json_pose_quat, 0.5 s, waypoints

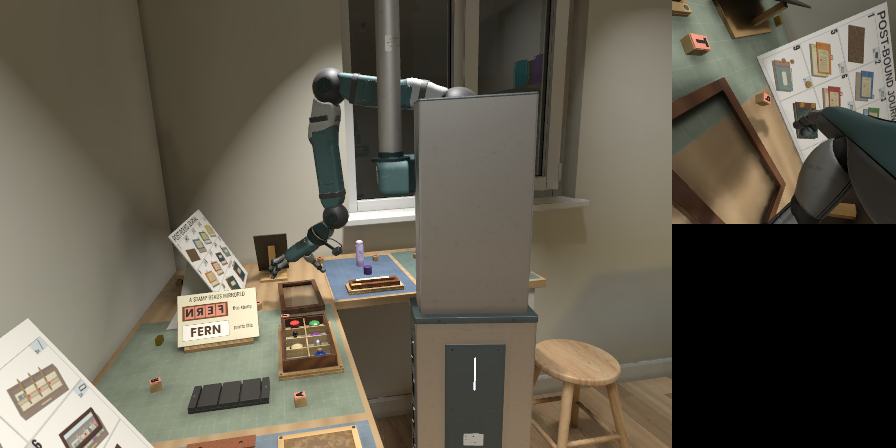R 187 458 81, 42 12 -90, -26 96 1, 96, tips 15 -32 112, 21 124 112, 4 125 113. Base. Camera -1013 219 503, 97 9 -21, 8 -100 -5
{"arm": {"position": [0.187, 0.458, 0.081], "rotation": [0.220, -0.128, 0.966, 0.036], "gripper": 0.096, "thumb": [0.015, -0.032, 0.112], "index": [0.021, 0.124, 0.112], "middle": [0.004, 0.125, 0.113]}, "base": [0.000, 0.000, 0.000]}

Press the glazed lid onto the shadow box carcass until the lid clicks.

{"arm": {"position": [0.188, 0.458, 0.069], "rotation": [0.221, -0.128, 0.966, 0.037], "index": [0.021, 0.125, 0.112]}}
